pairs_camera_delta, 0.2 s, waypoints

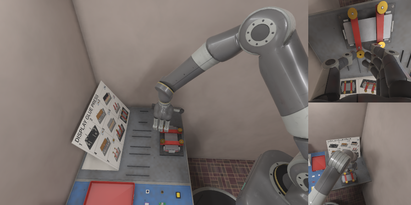R 48 129 878, -3 71 70, -24 68 -70, 21, tips 0 -21 176, 30 17 177, 0 24 179, -30 19 177. Base. Camera 810, 3 -72 -70

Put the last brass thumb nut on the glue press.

position x=+5 y=+11 z=+12 rotation rx=+0.3 ry=-5.4 rz=-5.2 grip=-14 thumb thumb_x=+0 thumb_y=+7 thumb_z=-2 index index_x=+0 index_y=+0 index_z=+0 middle middle_x=+0 middle_y=-11 middle_z=-3 ring ring_x=+0 ring_y=-1 ring_z=+0 | base forward=-1 left=+0 turn_left=+0.0
